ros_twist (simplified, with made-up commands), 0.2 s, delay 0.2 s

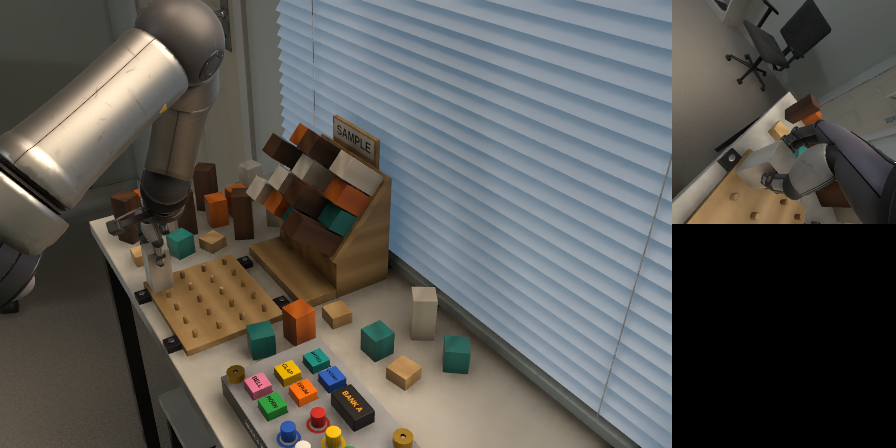R 322 175 795, 1 0 -100, 3 100 0, 30, tips 13 17 104, 19 59 105, 4 59 105, -9 36 47. Base. Camera 73 -740 1390, 47 71 -51, 83 -55 0

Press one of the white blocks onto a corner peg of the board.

twist: {linear: {x: 0.003, y: 0.002, z: 0.023}, angular: {x: 0.00, y: 0.00, z: 0.00}}
gripper: {position: 0.015}
thumb: {thumb_x: 0.000, thumb_y: 0.000, thumb_z: 0.000}
index: {index_x: 0.000, index_y: 0.000, index_z: 0.000}
middle: {middle_x: 0.000, middle_y: 0.000, middle_z: 0.000}
ring: {ring_x: 0.000, ring_y: 0.000, ring_z: 0.000}
cmd_vel: {linear: {x: 0.000, y: 0.000}, angular: {z: 0.00}}
